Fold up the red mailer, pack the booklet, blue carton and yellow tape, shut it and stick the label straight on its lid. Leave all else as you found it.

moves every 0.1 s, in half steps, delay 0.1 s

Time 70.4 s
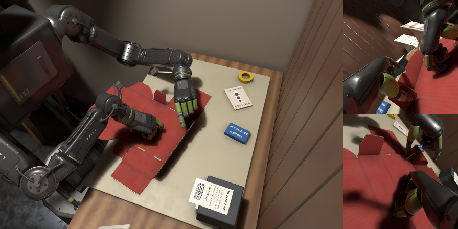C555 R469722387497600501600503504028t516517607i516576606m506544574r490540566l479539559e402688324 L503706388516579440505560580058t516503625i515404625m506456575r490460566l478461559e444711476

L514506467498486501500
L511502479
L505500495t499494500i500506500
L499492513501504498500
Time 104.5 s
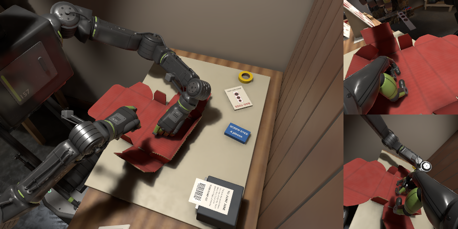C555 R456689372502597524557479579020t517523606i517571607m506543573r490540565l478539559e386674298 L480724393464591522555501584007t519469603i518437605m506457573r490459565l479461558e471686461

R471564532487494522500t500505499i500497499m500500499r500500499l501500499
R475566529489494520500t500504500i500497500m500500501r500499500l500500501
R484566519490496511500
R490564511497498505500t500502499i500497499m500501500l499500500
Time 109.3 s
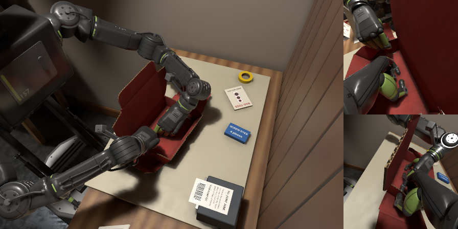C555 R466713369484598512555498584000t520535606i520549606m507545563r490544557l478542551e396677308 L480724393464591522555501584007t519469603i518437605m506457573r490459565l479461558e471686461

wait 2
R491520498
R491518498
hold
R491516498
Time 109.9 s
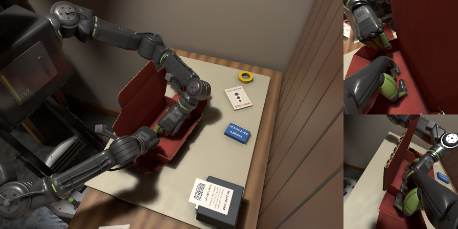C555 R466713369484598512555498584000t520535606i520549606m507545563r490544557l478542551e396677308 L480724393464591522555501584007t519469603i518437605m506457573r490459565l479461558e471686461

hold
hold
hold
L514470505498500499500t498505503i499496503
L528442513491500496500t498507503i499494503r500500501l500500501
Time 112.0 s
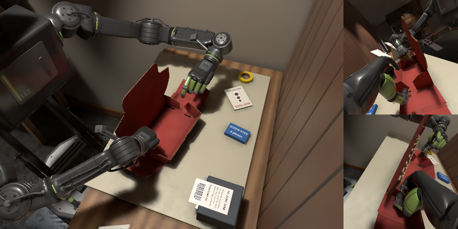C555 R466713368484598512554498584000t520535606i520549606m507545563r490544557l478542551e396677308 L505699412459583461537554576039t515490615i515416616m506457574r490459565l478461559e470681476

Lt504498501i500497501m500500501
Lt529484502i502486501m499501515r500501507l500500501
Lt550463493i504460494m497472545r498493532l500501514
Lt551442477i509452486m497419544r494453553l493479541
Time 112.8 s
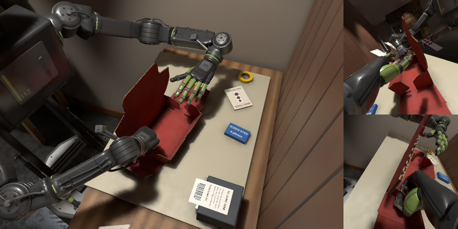C555 R466713368484598512554498584000t520535606i520549606m507545563r490544557l478542551e396677308 L505699412459583462537554576038t574414583i524362603m504360614r482378615l463404603e470681476

Lt490495500i501496496m500494494r501492492l500491491
L493514496m500495495r500495494e499500502
L487544491499500498500t498500501
L485566491499498498500
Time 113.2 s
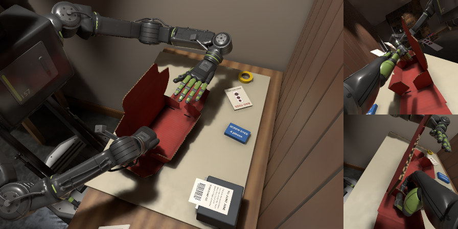C555 R466713368484598512554499584000t520535606i520549606m507545563r490544557l478542551e396677308 L505700412459583462537554576029t557396574i527357597m504348603r482357599l460378586e470681476

L485574491499498498500
L490564494
L495554495
L495542497
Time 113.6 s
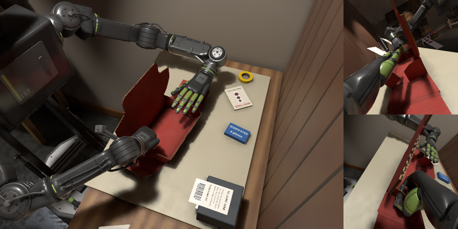C555 R466713368484598512554498584000t520535606i520549606m507545563r490544557l478542551e396677308 L503713410460583461537554576029t555396574i527356597m504347602r482356597l460377585e467686476

L496528499
L496518501
L494512502
L489510505
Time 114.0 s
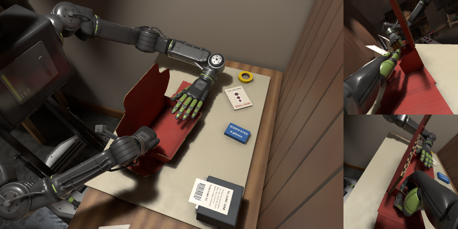C555 R466713369484598512554498584000t520535606i520549606m507545563r490544557l478542551e396677308 L502722410460583461537554576029t555396574i527356597m504347602r482356597l460377585e466689474

L484510508
R491514498 L480512509l500502502
L480514509l499503503
L480514509
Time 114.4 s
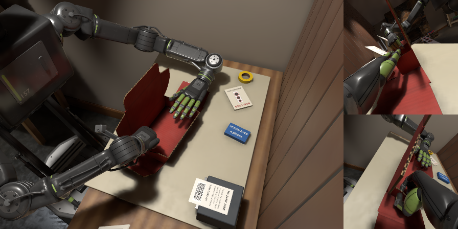C555 R466713369484598512554499584000t520535606i520549606m507545563r490544557l478542551e396677308 L500723411461583460538554575029t555396574i527356597m504347602r482356597l461375583e464690477

L482512509
L485512506l498502502
L489512505t499500500
Ll498502503
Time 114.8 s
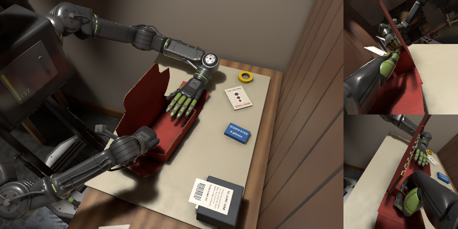C555 R466713368484598512554499584000t520535606i520549606m507545563r490544557l478542551e396677308 L497724413462583459538554575029t555396574i527356597m504347602r482356597l461376583e462691480

L492510502t500500501l499503504
Lt502501501
Lt501501501l500504506
Lt502501501
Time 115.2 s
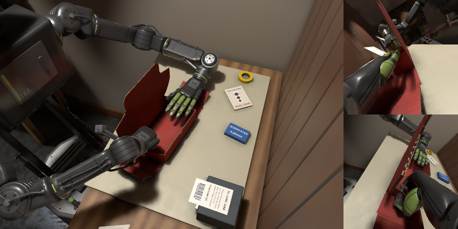C555 R466713368484598512554499584000t520535606i520549606m507545563r490544557l478542551e396677308 L497724413462583459538555575028t553395574i527356597m504347602r482356597l459375582e462691481

L494514502t503502501l500505507
L494520502t503501501
R491516498
L494522502l499506507
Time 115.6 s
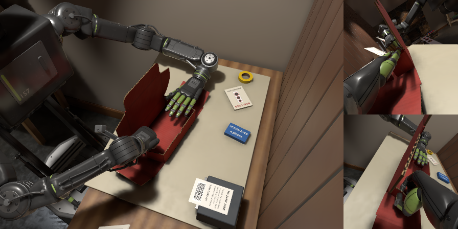C555 R466713368484598512555499584000t520535606i520549606m507545563r490544557l478542551e396677308 L497724413462583458539555574029t555396574i527356597m504347602r482356597l460374582e462691481

hold
L494524500l499506507
hold
hold
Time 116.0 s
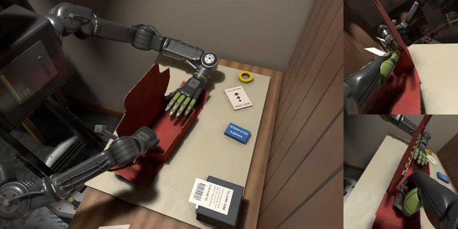C555 R466713368484598512555498584000t520535606i520549606m507545563r490544557l478542551e396677308 L497724413463583458539555574029t556396574i527356597m504347602r482356597l461376584e462691481

Ll498506507
Ll498507507
hold
hold
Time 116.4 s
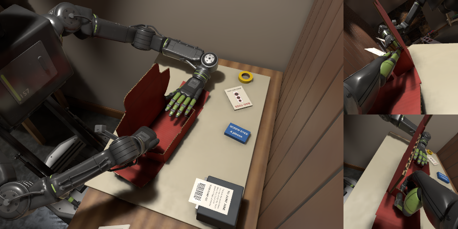C555 R466713368484598512555498584000t520535606i520549606m507545563r490544557l478542551e396677308 L497724413463583457539556573029t556396574i527356597m504347602r482356597l461376584e462691481

R498500499t500510495i502491495 Lt501501502l498506506
R497494497t500501500i500499500 Ll498506506
R499460496t500498500i500502500 L494522502t501502503
R502420493t500499500i500500499 Lt499501503
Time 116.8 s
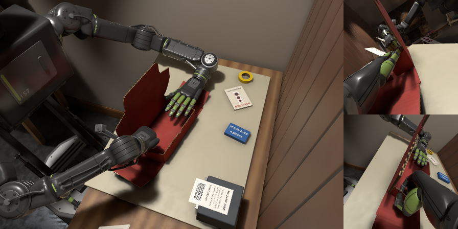C555 R466713368483598512554499584000t520535606i520549607m507545562r490544557l478542551e396677308 L497724413463582458539555574029t557396573i527356597m504347602r482356597l461378586e462691481

R509400479t500498500i500501500 Lt500502503l498506505
R512406466500500500500t500495500i499510501m500500502r500500502l500499501 L494524500t501502503
R504422453501506496500t498485501i498520501m500497504r500498505l501498505 Lt500502504
R491442449500514492500t496481508i496529506m500499506r500498504l500499504
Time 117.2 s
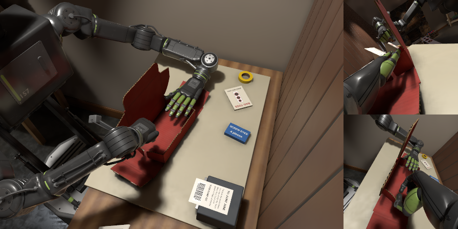C555 R467695364484598512554499584002t520532607i519553607m507545563r490543557l478541551e398668306 L497724413462582458539555574029t556396573i527356597m504347602r482356597l460380588e462691480

R474464443500522485500t495486506m500500506l500499503e442488445
R464482441499526482500t497492503m500500506r500498504l500499504 Lt502502503l498503504
R457490441501528479500t498497499m500500505l501499504 Lt502503504
R456490443501528479500l501500504
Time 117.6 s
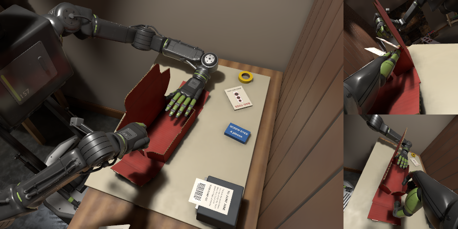C555 R463686352496599513565493575034t515514613i515581613m507544570r490541562l478539556e387665296 L497724413462582458539555574029t555396574i527356597m504347602r482356597l460380587e462692480

R458492443501530479500t500499500m500500502r500500502 Lt501503504l498504504
R461492448499528482500 Ll498503504
R477496469499516488500 Lt502503503
R493498489 Ll499503504
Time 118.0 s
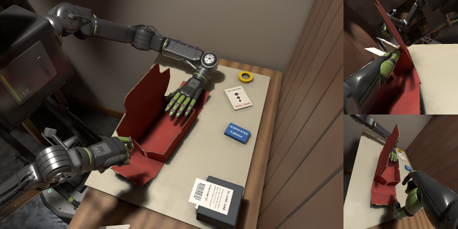C555 R454684340514598512578482559036t515512612i515581613m507543574r490540566l479539560e367668287 L497724413462582458539555574029t555396575i527356597m504347602r482356597l460377585e462692480

Lt501502502l499504504
R504500501501500502500 Ll499505505
Lt500501502l499506506
L494526502
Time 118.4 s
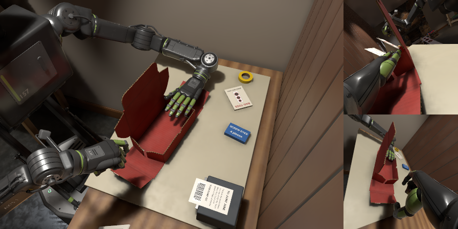C555 R453684339517598511579480558036t515512612i515581613m507543574r490540566l479539560e364668286 L497724413463582457539556573030t557397575i527356597m504347602r482356597l460376583e462691481

Rt500499501i500502502m499500502 Lt500501501
Rt501494507i501509509m499502516 Ll498505505
Rt502486511i503517511m498515536 Lt499500501l498504504
Rt500481509i504517508m499547546
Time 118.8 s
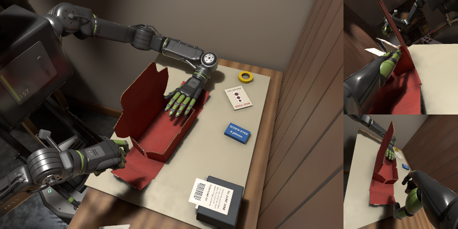C555 R453684339516598511579480558039t515510614i515585617m506543579r490540566l479539560e365668286 L497723413463583457539556573030t557397575i527356597m504347602r482356597l461377585e462691481

Rt500484504i506511503m501558533 Lt499500501l498504503
Rt500490500i506504501m502542513 Lt498500501l498504503
Rt499496500i504504500m502523501 Ll498504503
Lt498500501l498504502
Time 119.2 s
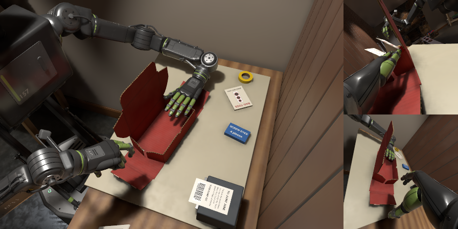C555 R453684339516598511579480558096t516489623i522603625m506598626r490540566l479539560e365668286 L497723413463583457539556573030t557397574i527356597m504347602r482356597l460377585e462691481

Rt499499500 Lt498500502l498503501
Rm500501500 Lt498500502l498502500
L496520501l498503501
L496520501l499502501
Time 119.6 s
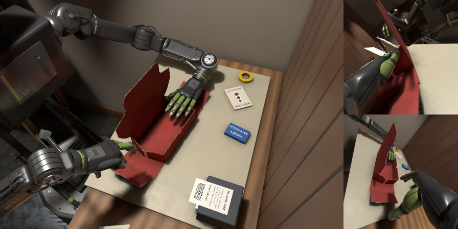C555 R453684339516598511579480558096t515488623i523604625m507607625r490540566l479539560e365668286 L497725413462582458538555574028t554395573i527356597m504347602r482356597l459378584e462692480

R499500498501502498500t500513502i500492501m500492500 L496520501l499503502
R500506494504506493500t500516502i500488501m500488500 L496520501l499502503
R501512487506510490500t500514501m500489500 L496522501t501503504
R500514485507512488500t500509499m500488500
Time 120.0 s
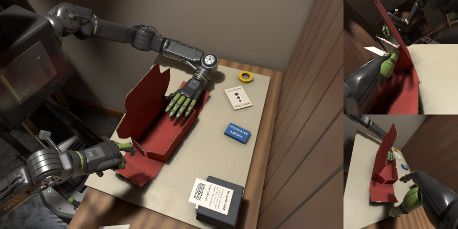C555 R453684339518598512580479557091t515495625i523598627m507602625r490540566l479539560e363669286 L497725413461582459538555574027t554394572i527356597m504347602r482356597l459378583e462692480

R501514487509514487500t500503500i501494499m500489500 Lt502504505l499503504
R501514487509514487500t500505500i500492500m500495500
R501514489507512486500t500503500i500497500m500496500 Lt502504506l499503505
R501516489507512486500t500500499i500502500m500499500 Lt501504506
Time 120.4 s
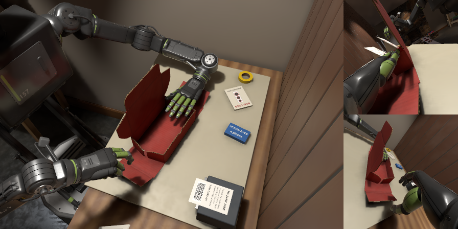C555 R454687335529594516582467546065t515506625i524587626m507587625r490540566l479539560e355672285 L497725413461582458538555574028t554395573i527356597m504347602r482356597l460377583e462692480

R502522491507512488500t500507500i500497500m500494500r500500499l500500499 Lt502504506
R502532493507510488500t500501500i500502500m500499500r500501500l501500500 Lt502504505l499504505
R501542496506506490500t500510500i500496500m500495499r500500499l500500499 Ll499504505
R501550498504504493500t500498500i500499500m500502500r500500501l500500501 Lt503505505l499504505
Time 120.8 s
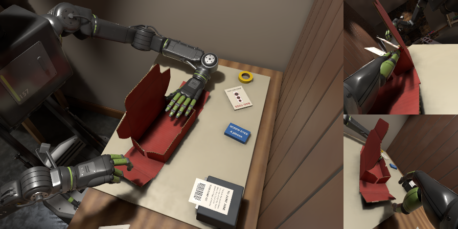C555 R454691334539591518582458538059t515511624i524586626m506583626r490540566l479539559e348677286 L497724413462582458538555574029t554396574i527356597m504347602r482356597l460376583e462692480

R502552501502502493500i500498499 L494524502
R501548504502500493500 Ll499505506
R501536504 Lt504504504l499505507
R502520501l500500499 Lt505504503
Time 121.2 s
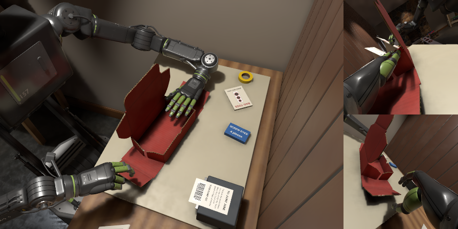C555 R454702334545587520580451535059t515510624i524584625m507584625r490540566l479539560e344682288 L497724413462582458538555574030t555397575i527356597m504347602r482356597l460376584e462692480

Ll499505506
R502500499500500500500 L495528503t504503502l499506507
L495528503
L495526503t502502502
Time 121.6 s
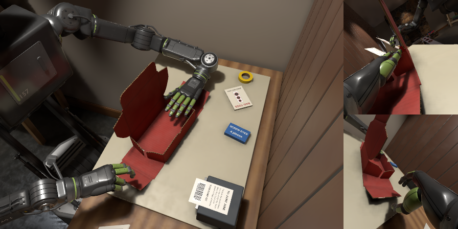C555 R454705334546587520580450534060t515510624i524585625m507585625r490540566l478539559e343683289 L497724413462582458539556574031t558398575i527356597m504347602r482356597l460376585e462691480

Lt500502502
Lt499501502
Lt498501502l498505505
R504500501 Lt498500502
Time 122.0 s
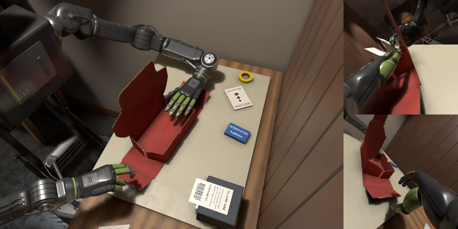C555 R454705334546587520580450534060t515510624i524585625m507585625r490540566l478539559e343683289 L497723413462582458539555574031t559398575i527356597m504347602r482356597l460376585e462691481

Lt497500503l498506506
Lt497500502l498505505
Ll499505504
L497526503t497500501l499504504
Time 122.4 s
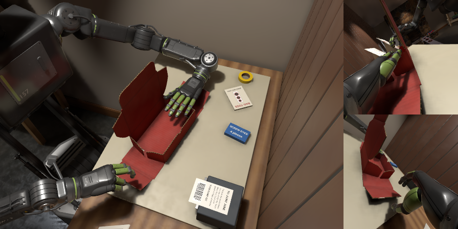C555 R454705334546587520580450534060t515510624i524585625m507585625r490540566l478539559e343683289 L497723413463583457539555573030t557397575i527356597m504347602r482356597l459378586e462691481

Lt494499502l499504503
R501514496 Ll499504503
R500532492 Ll499503502
R504542499 Lt496499501l499503501
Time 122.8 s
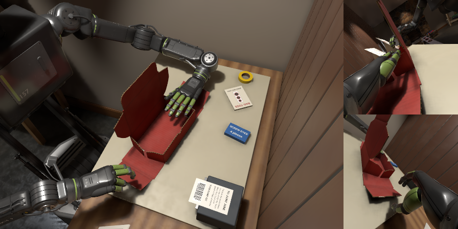C555 R454707333546587520580450534060t515510624i524585625m507585625r490540566l478539559e343683289 L497723413463583457540555573030t553396576i527356597m504347602r482356597l460378586e462691481

R511540511 Lt496499500l499502500
R519528524500496500500 Ll499501499
R521512532500492500500 L496518501l500502500
R519498532500490500500 L496520501l500502501
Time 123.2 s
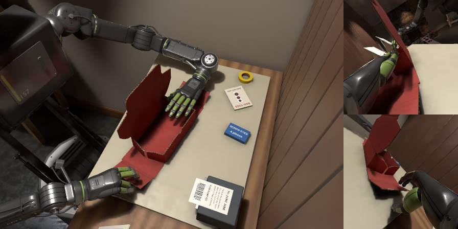C555 R457714336545587521579450536060t514510624i524585625m507585625r490540566l478539559e345687291 L497725413462583459538555574027t549394573i527356597m504347602r482356597l459377583e462692480

R516492531500490500500
R514478523500490500500 L496520501l499501502
R511464520500490500500 L496522501t500502504
R513452517500492500500e527478493 Ll499502503
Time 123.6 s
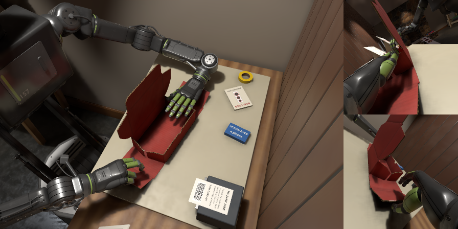C555 R460711342543587524576450542060t515510624i524585625m507585625r490540566l478539559e351687291 L497725413461582459538555574027t549394572i527356597m504347602r482356597l460377582e462692480

R516448521500490500500 Lt499502505
R522446527502486499500 Ll499503504
R526448535502484499500 Lt499503505l499503504
R530452542500480500500 Lt500504505l499503505
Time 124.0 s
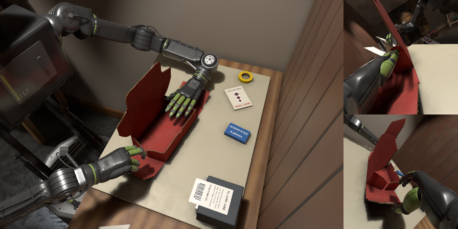C555 R463700347541587528572450548061t515508624i524585625m507585625r490540566l478539559e358683290 L497725413461582459538555574027t551394573i527356597m504347602r482356597l460377583e462692480

R533460545500478500500
R536468550500474500500 Lt499503506
R540474556500474500500t500503500 Lt500503505
R537484554500480500500t500504500 Lt499503505
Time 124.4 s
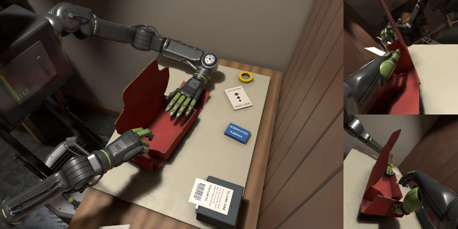C555 R469692356537587534564450559063t515507624i524585625m506585625r490540566l478539559e371681293 L497724413461582458538556574029t555396573i527356597m504347602r482356597l459376582e462691480

R531494548500490500500 L494524502t499503505l500504506
R520500530t500503500
Rt500501500i500497500m500497500 Ll498506507
R486494477499504502500i500487500m500488500 Lt500502503l498505506
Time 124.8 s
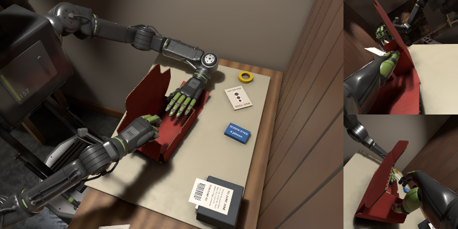C555 R475690367533587537558450565059t515510624i524584625m506585625r490540566l478539559e382680299 L497724413462582458538556574029t550396576i527356597m504347602r482356597l461375582e462691480

R464482441495510505500t499499500m500488500 L494526502l498505506
R447480419492516508500t500506500i500500501m500500499r500500499e435468451 Ll497504505
R445490415490516511500t500509500i500505500m500504499r500500498l501500499e429466452 Lt501501502
R445498415489516513500t501514499i500500499m500500499r500500497l501500498 L494524502l498507507
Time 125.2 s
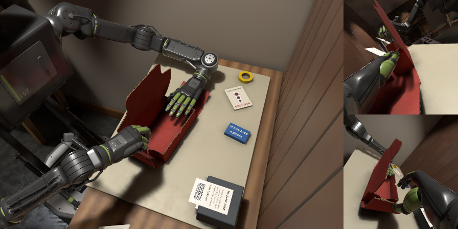C555 R468688356532589532564455562049t515510624i524574625m506575625r490540566l478539559e374677292 L497724413462582457539556574029t550396576i527356597m504347602r482356597l461375582e462691480

R447502417489516513500t500511499i500495499m500496499r500500497l501500498 Ll498507508
R452520420489518513500t499500500i500499500m500500501r500500499l501500500 Lt500501501
R456546429490520515500t499502501i500496501m500496501r500500502l500500502
R468572450493516512500 Ll498506506
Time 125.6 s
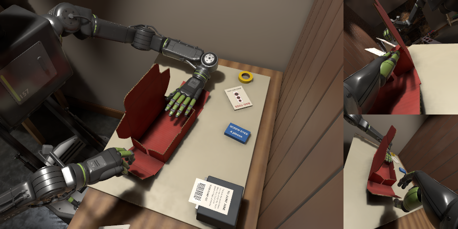C555 R455691336527595519577467555039t515522624i524575625m507576625r490540564l479539558e359671285 L497724413463583457539556573029t551396576i527356597m504347602r482356597l460377585e462692480

R485588473495508505500i500495500m500495500r500500502 Lt500500501
R495568489i500498500m500499500 Lt501500500l499505504
R499530498t501509498i500495499m500496499r500500499l500500499 Lt500500501l499505504
Rt500502500i500499500m500499500r500501500l500500501 Lt500501500
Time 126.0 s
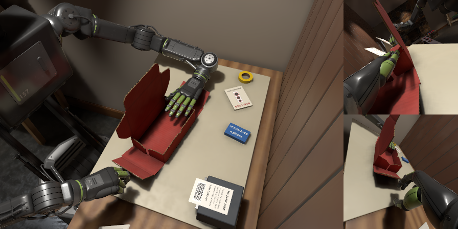C555 R451705330524596515581472551031t515524625i524570625m506571625r490540566l479539559e351675285 L497724413463583458539555574028t551395574i527356597m504347602r482356597l460379587e462692481

R502500501501500502500t501507498i500496499m500496499r500500499l500500499 Lt500501501l499505505
Rt500496500i500500501m500499500r500500501l500500501 L496522501t499501502l499505504
L496524501t498500502
Ri500501500 Ll499504504
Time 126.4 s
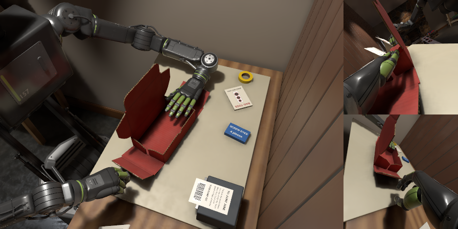C555 R451706330523596515581472551023t516530623i524567625m506568625r490540565l478539559e351675285 L497724413462583458539555574027t551394573i527356597m504347602r482356597l460380587e462692480

R506514509t500498501 Lt499501503l499502503
R514532523i500501500 Lt500502503l499502503
R518532528500498500500i500501500e521514509 L496524501t501502503
R517514526501498498500t500498500i500502500m500502500e516508506
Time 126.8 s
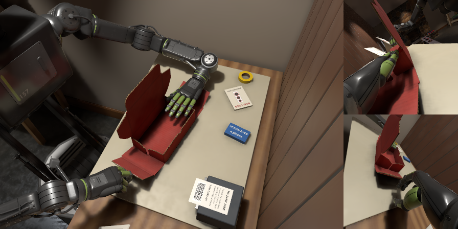C555 R453710333523596516581472552028t515525624i524569625m506568625r490540566l478539560e352677286 L497724413462583458539555574027t549394574i527356597m504347602r482356597l460378586e462692480

R518496528504496493500e516506506
R520484530506490490500t500498500i500502500m500503501 Lt501502503
R521478532509484487500t500497500i500504500m500505501 Lt501503503
R519474534512480484500i500502500 Lt502503504l498504505
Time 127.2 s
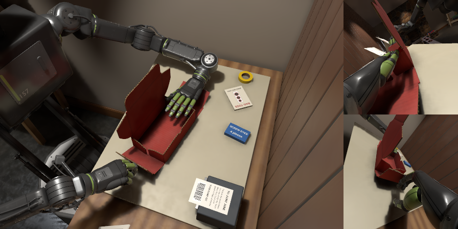C555 R456709338527594519578467554032t515523624i524570625m506570625r490540566l478539560e356679288 L497724413462583458539555574027t550394574i527356597m504347602r482356597l461378586e462692480

R517478535516480481500t500495500i500505500m500508500 Lt503503504
R518484539519480478500t500498500i500502500m500505500 Lt502503504l498504505
R521488540518480483500t500494500i500506500m500509499 L494526502l498504505
R523486541511478489500t500497500i500502500m500505499
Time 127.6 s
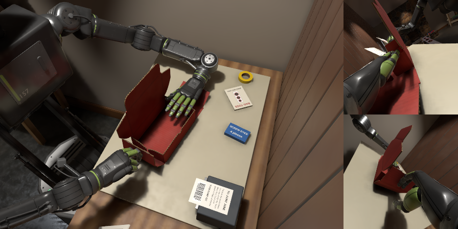C555 R461704348537586536561449560042t515519624i524575625m506578626r490540566l478539560e359684291 L497724413463582458539555574028t551395575i527356597m504347602r482356597l460376584e462691480

R528488542507476494500t500494500i500505500m500508499 L494526502l498504504
R532494541502478499500t500498500i500503500m500501500 Lt501502502
R532498541500484500500m500498501 Lt500501502l498506506
R527502540t500504500i500499500m500498501 L495528503l498506507
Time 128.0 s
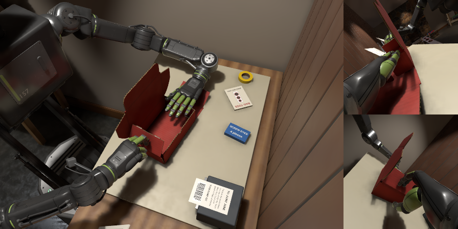C555 R466701357533583545549444567052t515514624i524578625m506584625r490540566l478539560e369688296 L497724413463582457539556573029t552396575i527356597m504347602r482356597l460375583e462691480

R524508535i500498500m500495500 L495526503
R520512530i500498500m500495500 Lt499500501l498505505
R517518525493502504500t500502500m500495500 L494526502l498505505
R513522517486500510500m500499500e527478499
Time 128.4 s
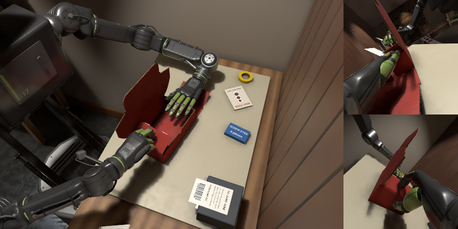C555 R471703364532583546548444568043t515518624i523575625m506578625r490540566l478539560e376689301 L497724413463583457539556573029t552395575i527356597m504347602r482356597l460376584e462691480

R509520512479500516500t501512498i500495500m500496499r500500498l501500498 Lt498500500
R508520508472500520500t501516497i500492499m500494499r500500497l501500497 Lt499500500l499506506
R505520503472500520500t501508499i500496500m500497500r500500497 Lt498500500l499505505
R502520501474500517500t500501500i500497500m500498500r500500497l500500498 Lt498499501l499506505
